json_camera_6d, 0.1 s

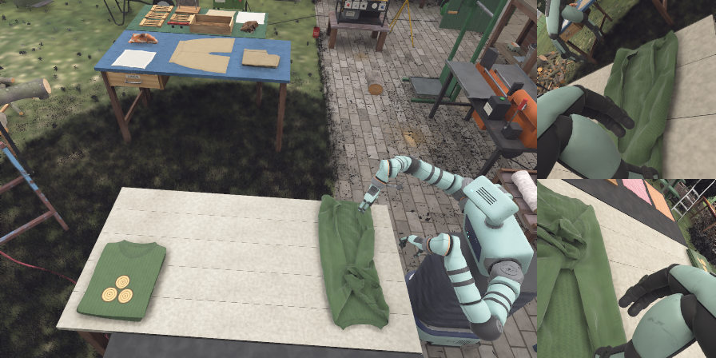R 439 129 1499, -4 68 73, -74 48 -48, 45, tips 13 11 104, 18 68 105, 3 68 105. L 576 292 1370, -4 68 73, 60 60 -53, 44, tips 13 -11 105, 18 -67 105, 3 -68 105. Base. Camera 1372, 4 -68 -73
{"right": {"position": [0.439, 0.129, 1.499], "rotation": [0.675, 0.561, -0.480, -0.737, 0.476, -0.480], "gripper": 0.045, "thumb": [0.013, 0.011, 0.104], "index": [0.018, 0.068, 0.105], "middle": [0.003, 0.068, 0.105]}, "left": {"position": [0.576, 0.292, 1.370], "rotation": [0.796, -0.417, 0.439, 0.604, 0.599, -0.526], "gripper": 0.044, "thumb": [0.013, -0.011, 0.105], "index": [0.018, -0.067, 0.105], "middle": [0.003, -0.068, 0.105]}, "base": [0.000, 0.000, 0.000]}

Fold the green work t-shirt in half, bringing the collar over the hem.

{"right": {"position": [0.439, 0.128, 1.500], "rotation": [0.675, 0.560, -0.480, -0.737, 0.476, -0.480], "gripper": 0.045, "thumb": [0.013, 0.010, 0.104], "index": [0.018, 0.068, 0.106], "middle": [0.003, 0.068, 0.105]}, "left": {"position": [0.577, 0.291, 1.370], "rotation": [0.796, -0.417, 0.439, 0.604, 0.599, -0.526], "gripper": 0.044, "thumb": [0.013, -0.011, 0.105], "index": [0.018, -0.068, 0.105], "middle": [0.003, -0.068, 0.105]}, "base": [0.001, 0.002, 0.000]}
